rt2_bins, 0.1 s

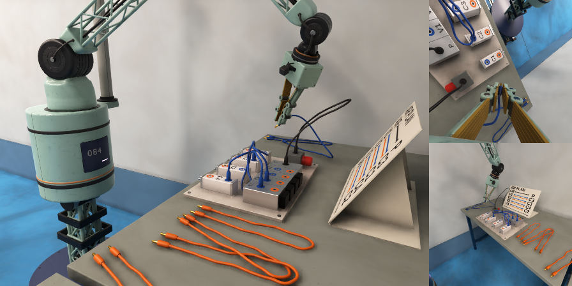R 732 374 973, -35 24 -91, -72 56 42, 11. Base. Camera 1077 -735 1208, -48 83 -29, 87 50 0

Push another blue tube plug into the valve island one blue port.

0 128 117 129 136 120 136 255 128 128 128
